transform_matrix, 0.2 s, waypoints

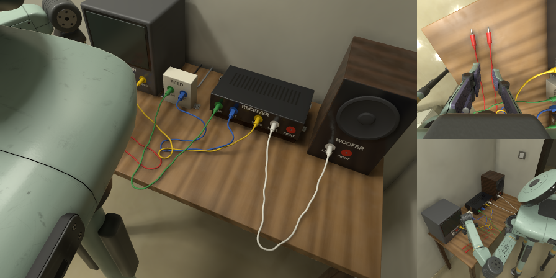R 540 131 879, 0 -1 -100, 84 -55 0, 24. Base. Camera -38 -296 1447, 66 8 -75, 19 -98 6
matrix: 0.548 0.837 0.001 0.540 0.837 -0.548 -0.007 0.131 -0.006 0.005 -1.000 0.879; gripper: 0.024
base: 0.000 0.000 0.000

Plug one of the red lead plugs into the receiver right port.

matrix: 0.465 0.885 0.002 0.538 0.885 -0.465 0.002 0.173 0.002 0.001 -1.000 0.864
